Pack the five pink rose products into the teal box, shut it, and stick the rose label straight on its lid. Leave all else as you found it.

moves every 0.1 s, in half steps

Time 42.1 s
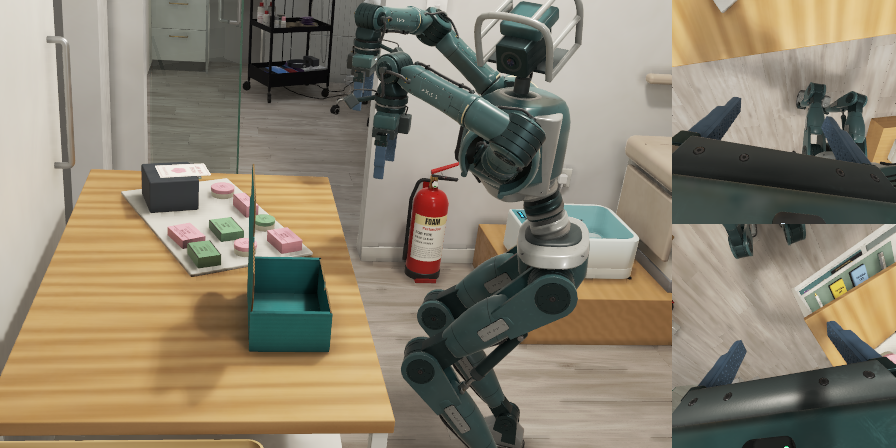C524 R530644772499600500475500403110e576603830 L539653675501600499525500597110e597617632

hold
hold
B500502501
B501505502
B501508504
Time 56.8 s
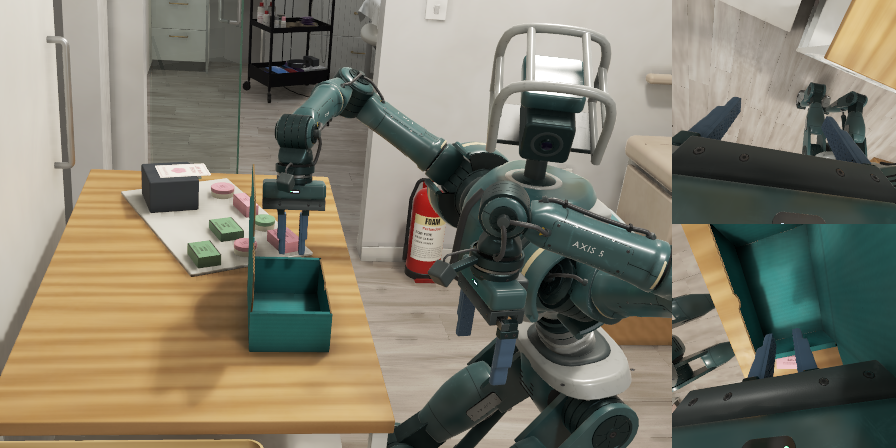C524 R494666594502598480400500492024e517612677 L563653495501600500477500597110e634617483

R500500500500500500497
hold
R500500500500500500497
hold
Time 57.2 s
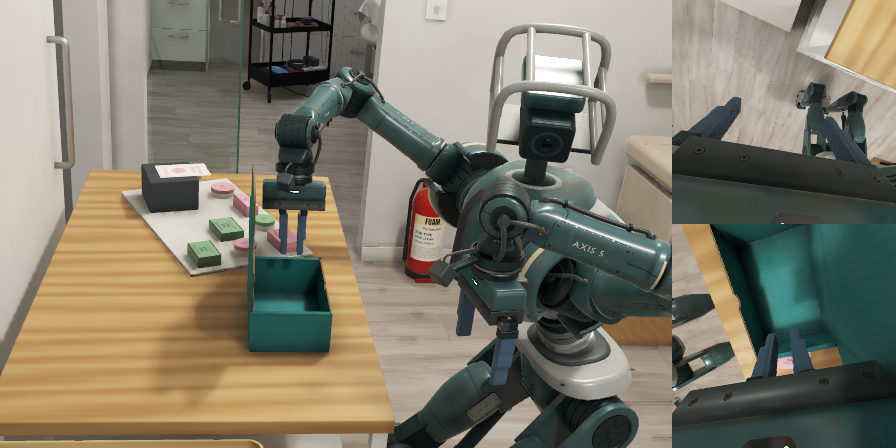C524 R494666594502598480400500492018e517612677 L563653495501600500477500597110e634617483

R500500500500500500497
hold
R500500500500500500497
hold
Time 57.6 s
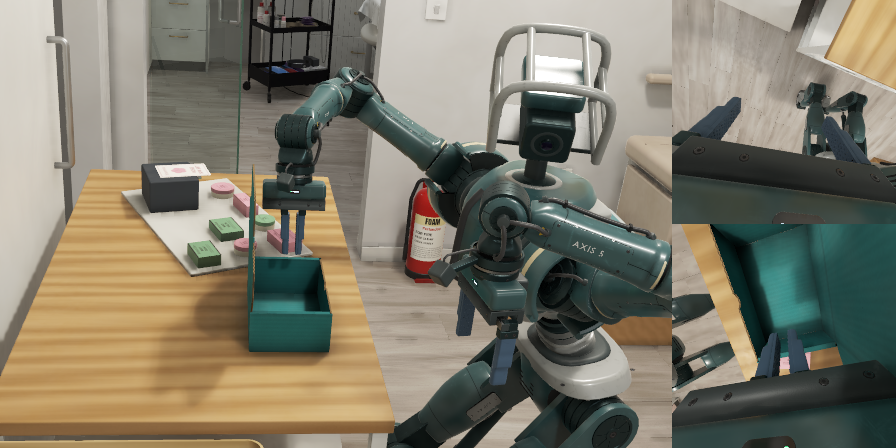C524 R494666594502598480400500492012e517612677 L563653495501600500477500597110e634617483

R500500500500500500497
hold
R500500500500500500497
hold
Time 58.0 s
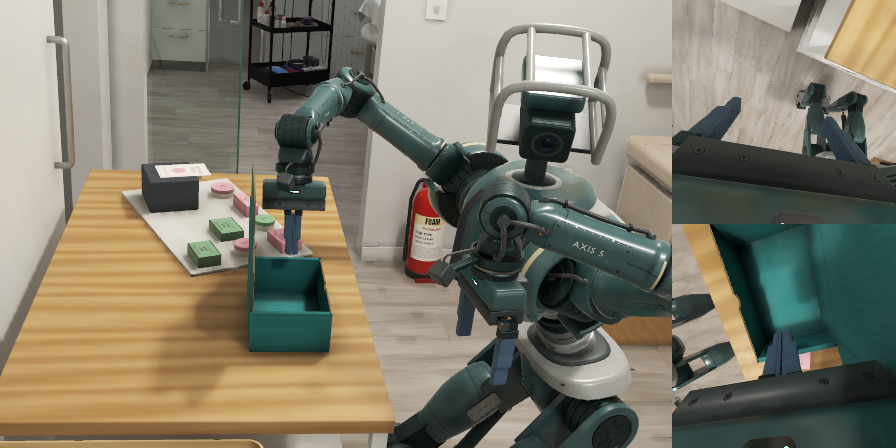C524 R494666594502598480400500492000e517612677 L563653495501600500477500597110e634617483

hold
R501498513500500500540
R503496530500498500540
R507494549500496500540
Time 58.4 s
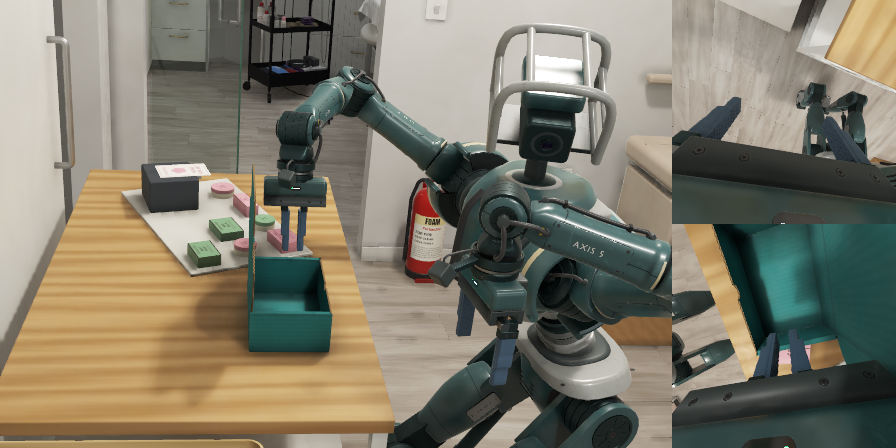C524 R495665598502598480400500492020e518612679 L563653495501600500477500597110e634617483

R507498562500498500540
R505518570500506500540
R502538570500514500540
R494548547500518500540
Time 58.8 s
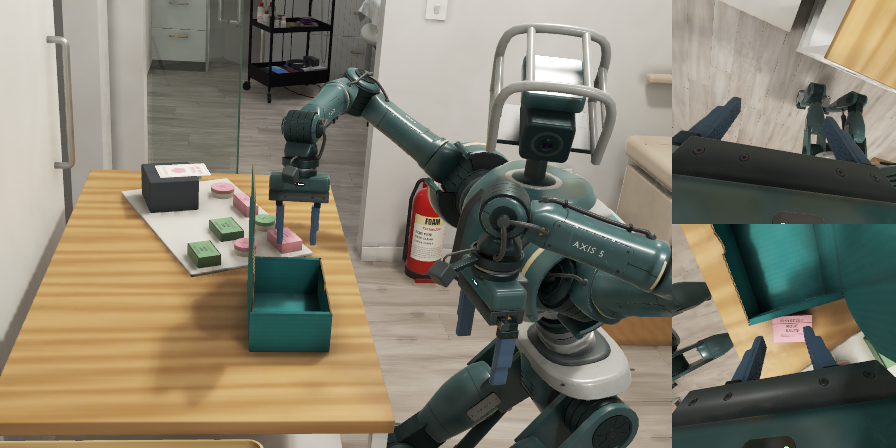C524 R496670613501598479400500498056e522616693 L563653495501600500477500597110e634617483

R487548519500520500540e503510517
R487538501500514500533
R488526495
R492516498
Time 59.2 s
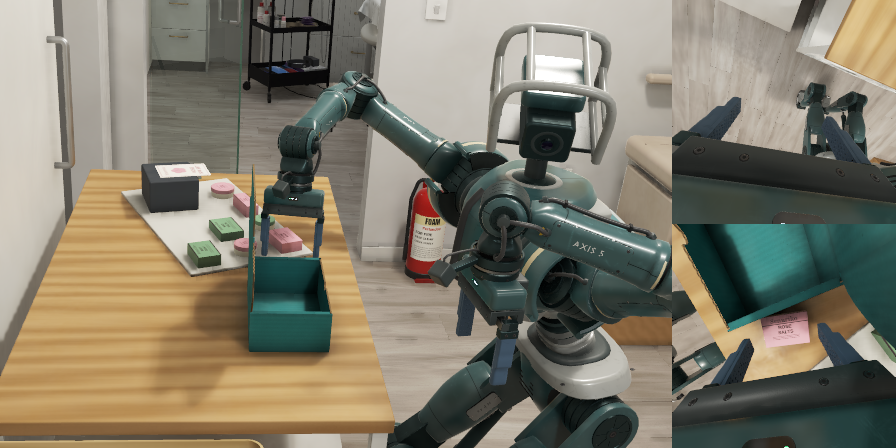C524 R493678613499598479400500506092e521618695 L563653495501600500477500597110e634616483

hold
hold
hold
R500520500500508500500
R501540502500514500497
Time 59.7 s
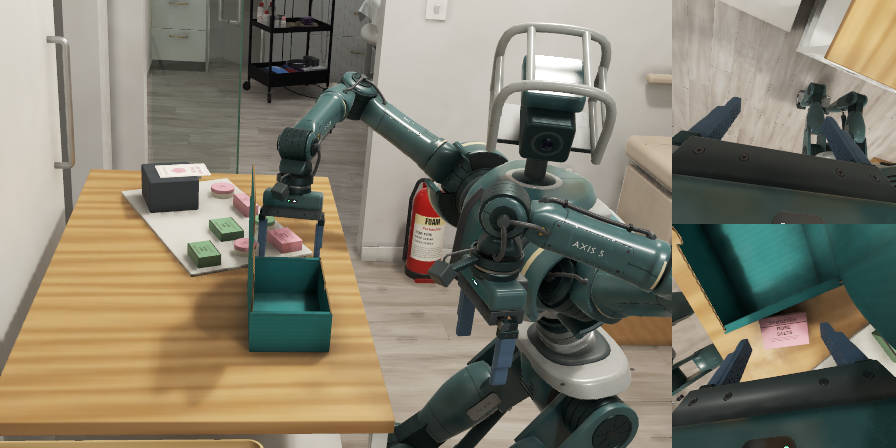C524 R493679613498598479400500508093e521619695 L563653495501600500477500597110e634616483

R500550504500510500500
R499546503500506500497
R500536500500502500497
R502524499500500500497
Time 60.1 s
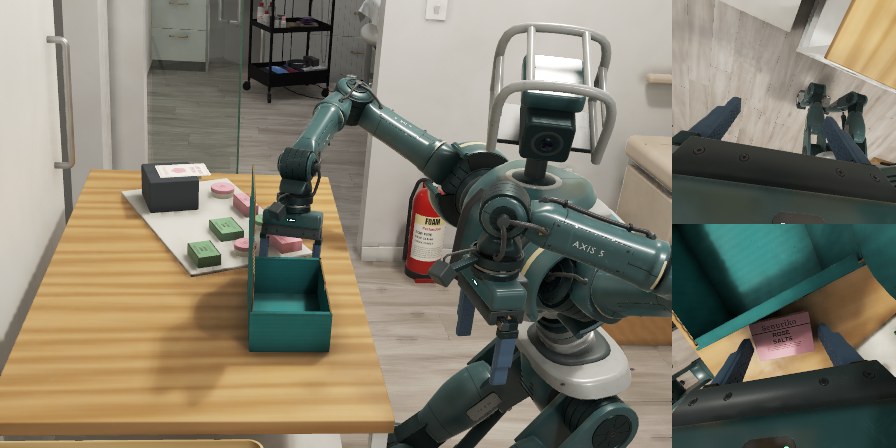C524 R493689614497598479401500513087e519622695 L563653495501600500477500597110e634616483

R500512500500500500497
R501504502500500500497
R500500500500500500497
R500498500500500500497
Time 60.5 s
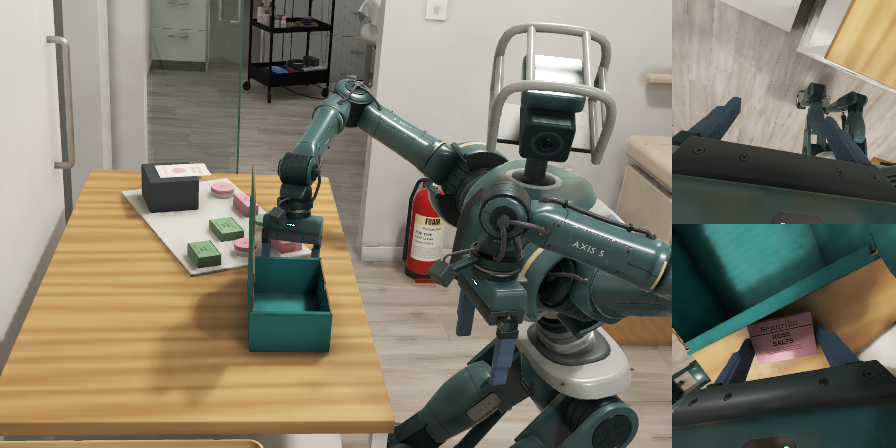C524 R493691614497598479401500513081e519623695 L563653495501600500477500597110e634616483

R500498500500500500497
R500500500500500500497
R500500500500500500497
R500500500500500500497
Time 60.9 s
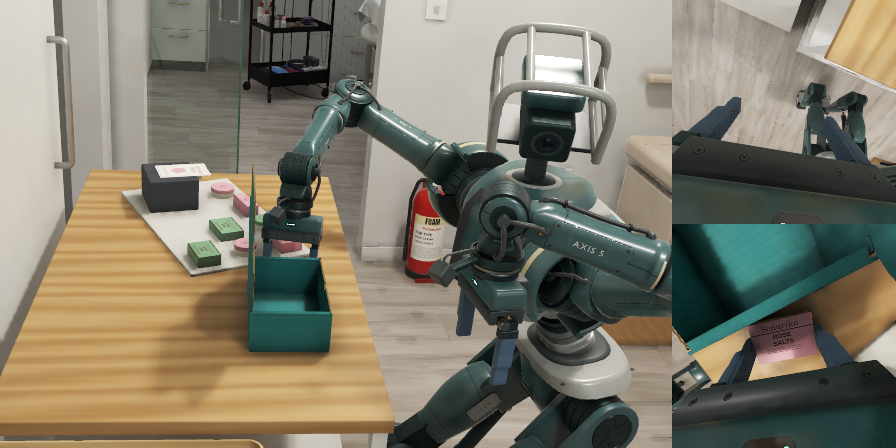C524 R493690614497598479401500513075e519623695 L563653495501600500477500597110e634616483

R500500500500500500497
hold
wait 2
R498486505
R499468510
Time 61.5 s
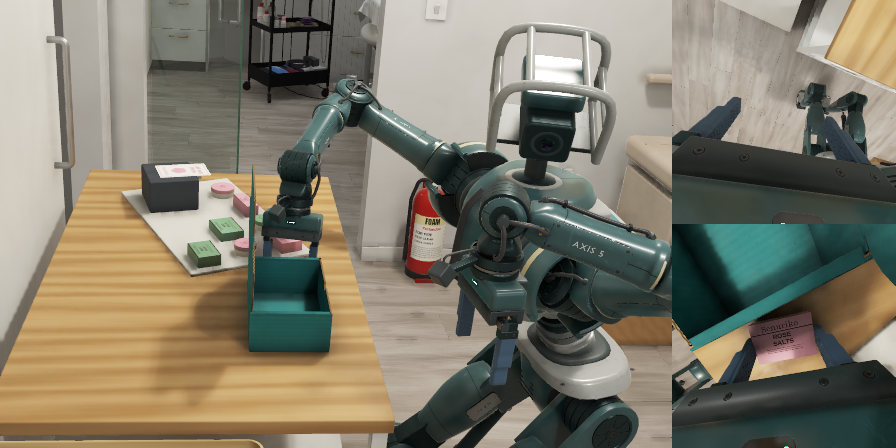C524 R493688614498598479401500513074e519622695 L563653495501600500477500597110e634616483

R498442517500502500500e519476514
R500422521502510499500e526466513
R507406512504528500500e528456505
R517398497503548498500e526446490
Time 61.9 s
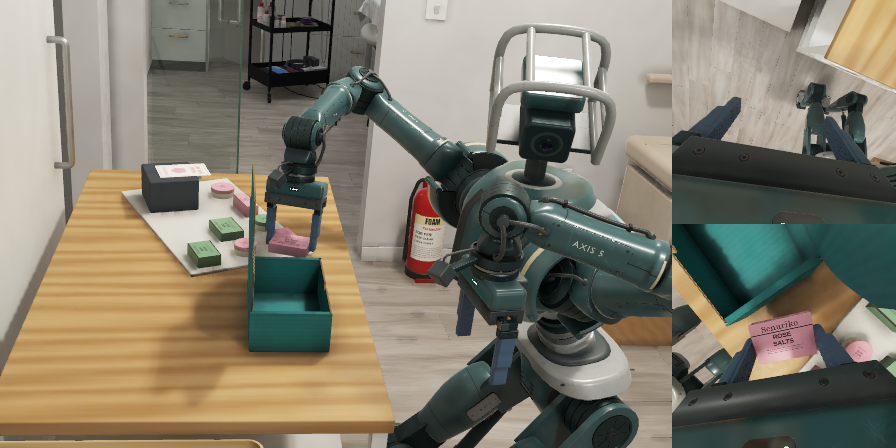C524 R494671617495598481404500528074e524616698 L563653495501600500477500597110e634617483

R533406477505562497500e526436472
R545428458506570499500e524432452
R541468434504572500500e513436429
R527504414501574502500e503444404
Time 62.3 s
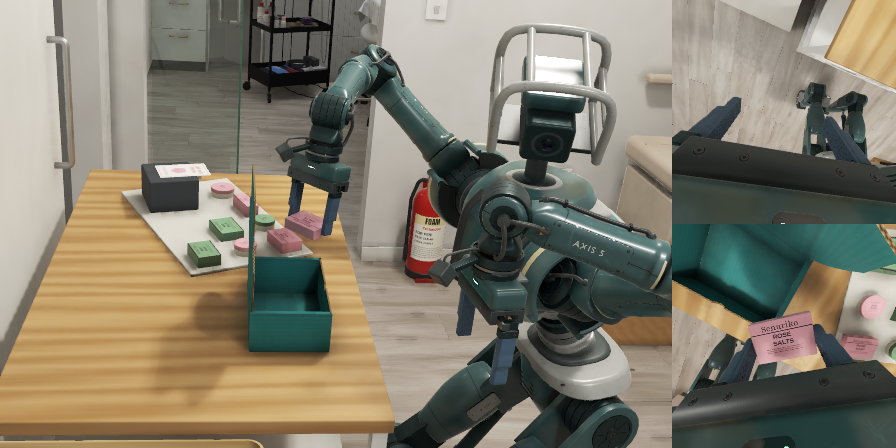C524 R502659606488599489430500572074e529602688 L563653495501600500477500597110e634616483

R509522410501574502500e499456393
R495526418499572503500e500470394
R486526430497566504500e503480407
R485526444496556505500
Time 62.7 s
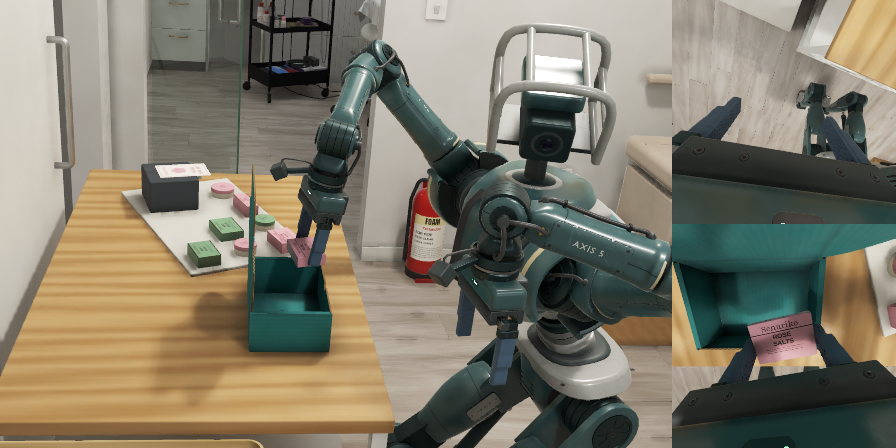C524 R501664591482598495469499595074e529595665 L563653495501600500477500597110e634616483

R488524463496540505500
R493524479497524504500
R497514490
R499504498500502500500
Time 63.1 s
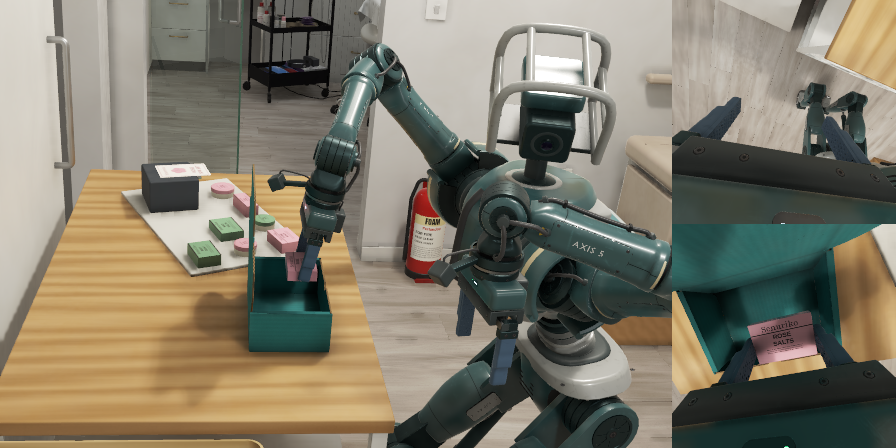C524 R499669585479598498490500599074e529594656 L563653495501600500477500597110e634617483

R500500500
hold
R500504500
R498522501
R495544503
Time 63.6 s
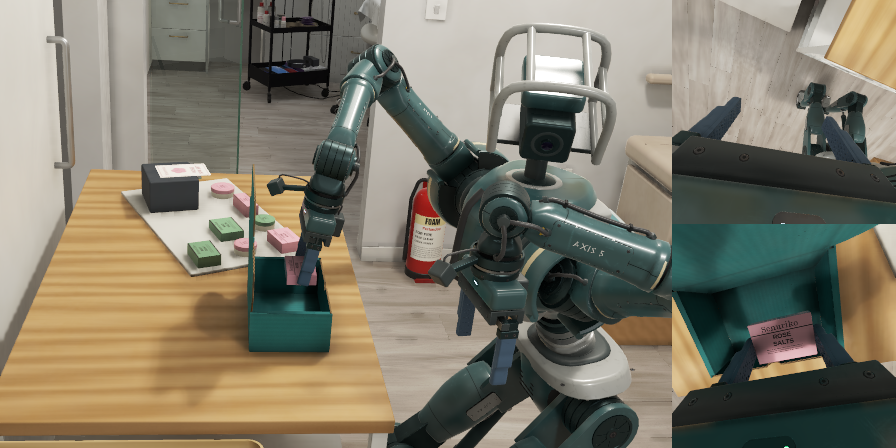C524 R499672585480598498490500599074e528595656 L563653495501600500477500597110e634617483

R494558501
R497564502
R500560500
R500552500
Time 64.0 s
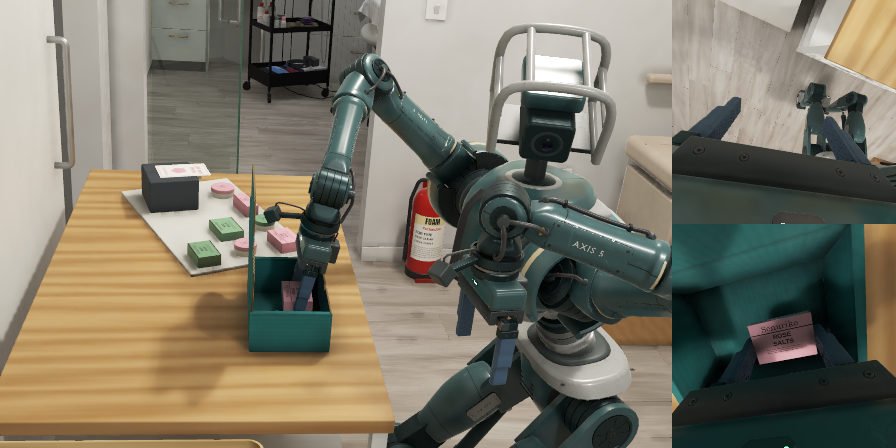C524 R498685586480598498490500599074e525599654 L563653495501600500477500597110e634617483

R502536499
R501524502
R500512500
R500506500500500500510
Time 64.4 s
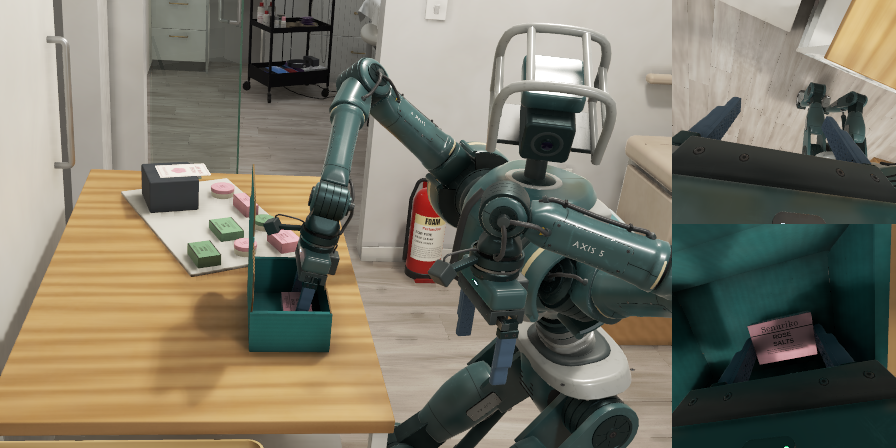C524 R499690586479598498490500599074e523601652 L563653495501600500477500597110e634617483

hold
hold
hold
hold
hold
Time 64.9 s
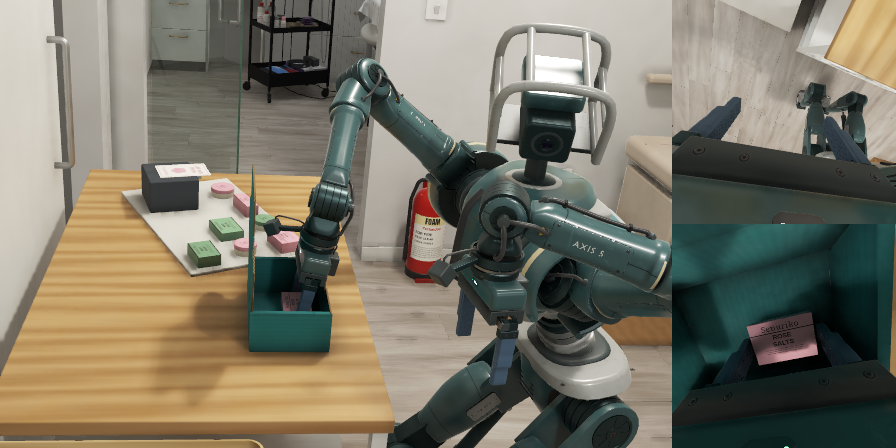C524 R499690586480598498490500599084e523601652 L563653495501600500477500597110e634617483

R500484500
R500464500
R500440500
R499422503500500500490
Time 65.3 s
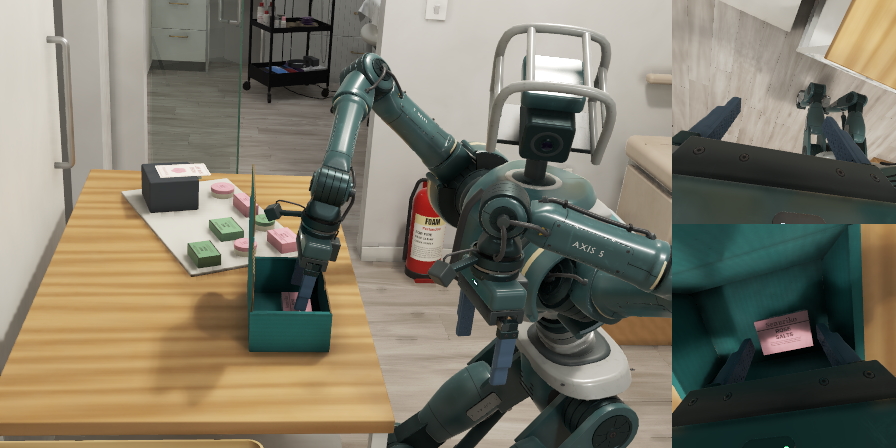C524 R499681586479598498489500599084e525599654 L563653495501600500477500597110e634617483

R502406508e530468525
R504400519501502502500
R508404539
R510418559
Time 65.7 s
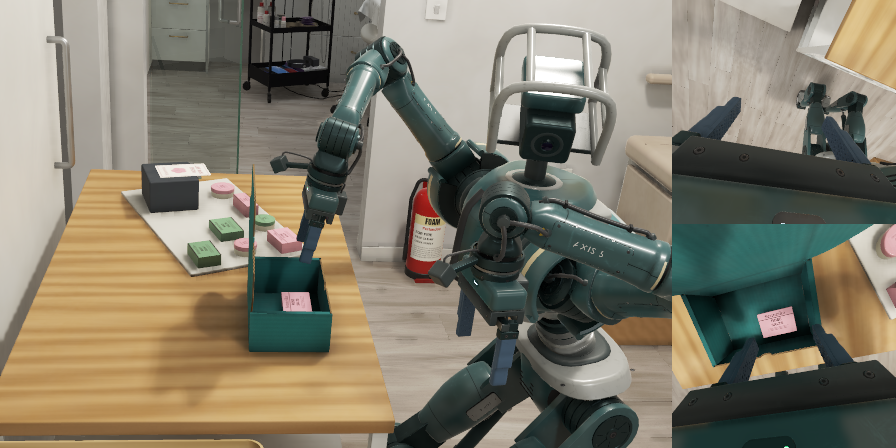C524 R500660592478598498490500600074e531592662 L563653494501600500477500597110e634617483

R506440579
R498462595501498497500
R487482604502496495500
R478494604502494492500
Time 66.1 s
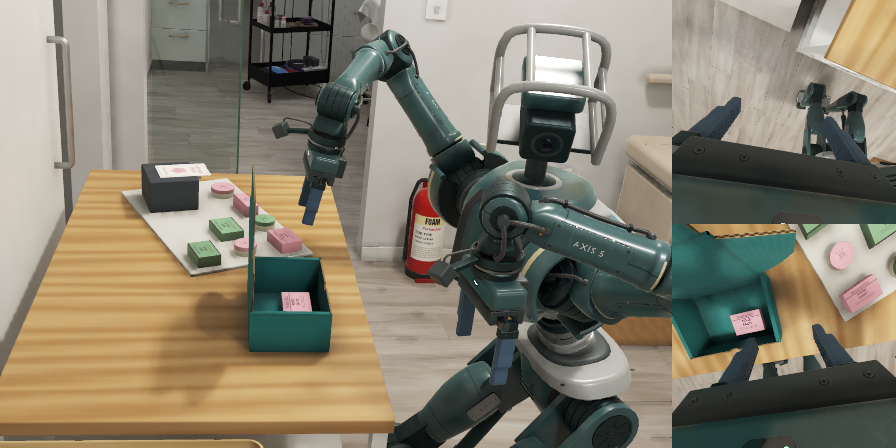C524 R499653613481598498488500599074e536592681 L563653495501600500477500597110e634617483

R470502602503492489500e492546585
R464506600503492489500e492550576
R462510599503492489500
R461512598504492491500
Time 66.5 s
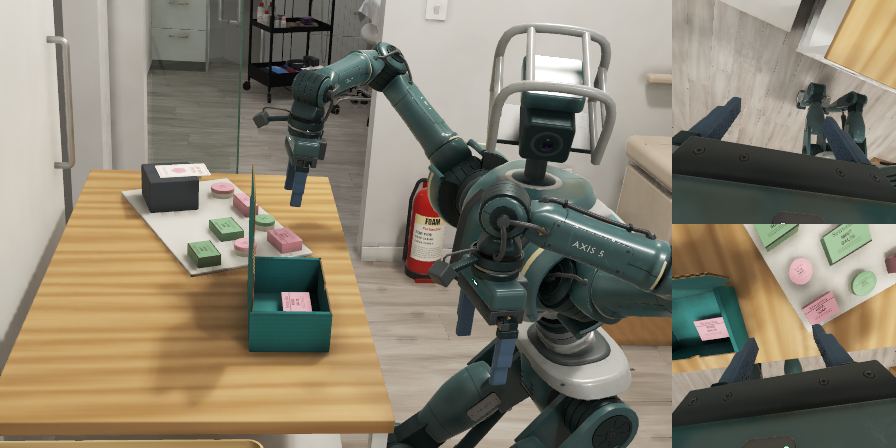C524 R491654634489599498482500598074e535602698 L563653495501600500477500597110e634617483

R460514596504494491500
R460516596502494492500
R458516597502494492500
R455516596502494495500e509530532
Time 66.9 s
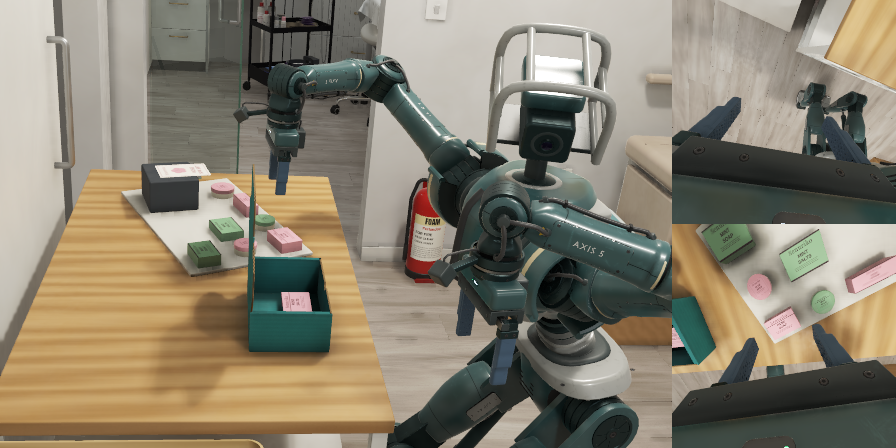C524 R482657655495600499477500597074e536611709 L563653495501600500477500597110e634617483

R454518594502496495500
R454518594502496495500e498538524
R454520594
R453520593501498497500
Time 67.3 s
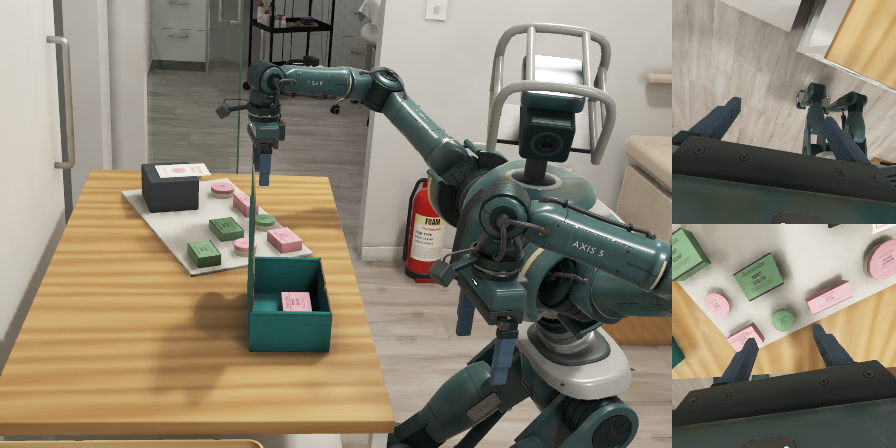C524 R473661676499600499475500597074e537619714 L563653495501600500477500597110e634617483

R452520591501498497500
R450522590502498499500
R447526589502498499500
R446526588
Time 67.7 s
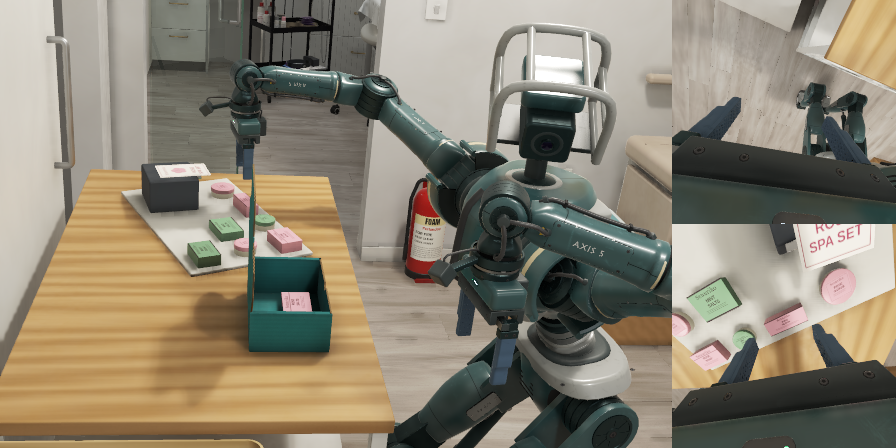C524 R462667696501600499473501596074e534623714 L563653495501600500477500597110e634617483

R447526585
R449528581
R457528566
R465526547
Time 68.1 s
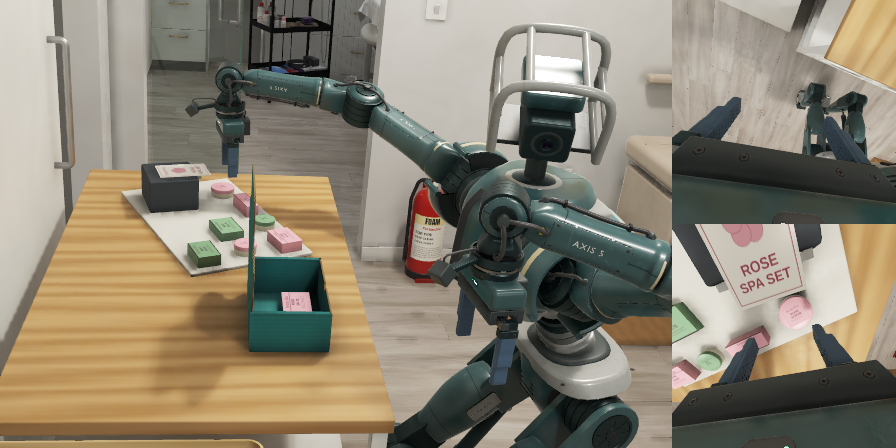C524 R452673712501600500473501596074e527627709 L563653495501600500477500597110e634617483

R475524530
R485524518
R492514507
hold
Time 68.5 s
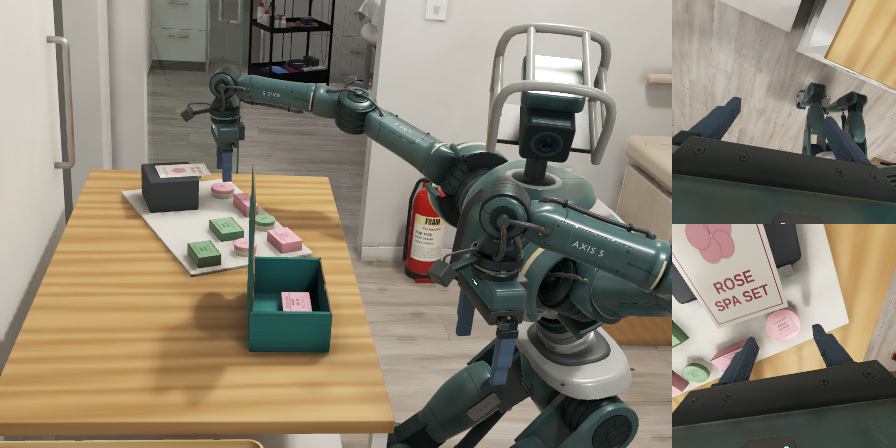C524 R449676716500600500473500596074e523630705 L563653495501600500477500597110e634617483

hold
R500500500
R500504500
R498520501
